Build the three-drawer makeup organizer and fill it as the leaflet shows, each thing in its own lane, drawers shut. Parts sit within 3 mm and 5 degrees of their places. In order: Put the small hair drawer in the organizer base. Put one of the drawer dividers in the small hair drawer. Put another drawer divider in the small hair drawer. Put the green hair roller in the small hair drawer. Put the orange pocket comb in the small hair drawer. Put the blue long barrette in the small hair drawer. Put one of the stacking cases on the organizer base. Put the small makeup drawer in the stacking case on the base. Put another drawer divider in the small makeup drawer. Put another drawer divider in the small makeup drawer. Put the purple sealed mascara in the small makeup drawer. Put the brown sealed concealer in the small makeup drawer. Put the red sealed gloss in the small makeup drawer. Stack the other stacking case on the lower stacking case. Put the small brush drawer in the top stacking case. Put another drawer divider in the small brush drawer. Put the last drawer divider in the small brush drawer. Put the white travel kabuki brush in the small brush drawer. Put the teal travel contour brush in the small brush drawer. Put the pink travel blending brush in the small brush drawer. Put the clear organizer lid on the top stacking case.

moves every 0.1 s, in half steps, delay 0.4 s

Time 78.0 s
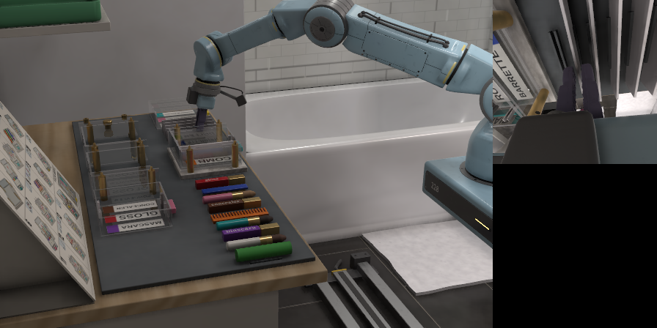C523 R460654674480598495473499596008e537579637

hold
hold
hold
hold
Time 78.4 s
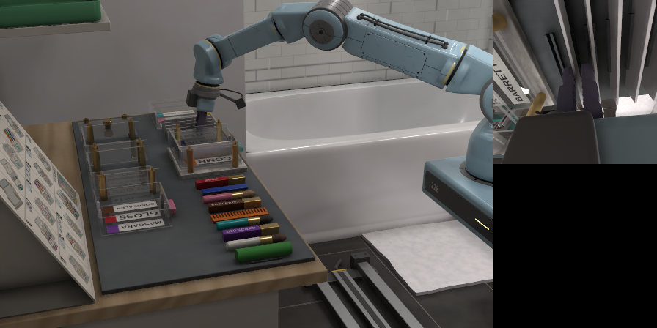C523 R460655675480598495473499596008e536580638

hold
hold
hold
hold
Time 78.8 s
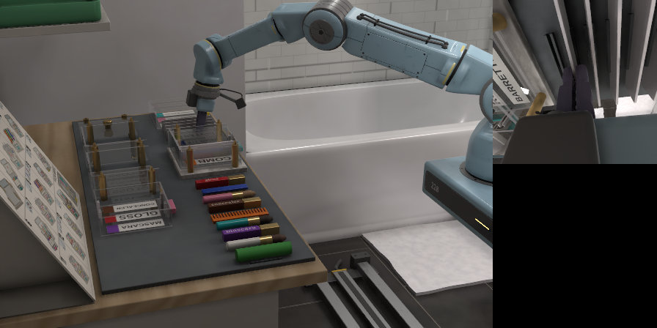C523 R460655675480598495473499596001e536580638

hold
hold
R500482500
R502460498
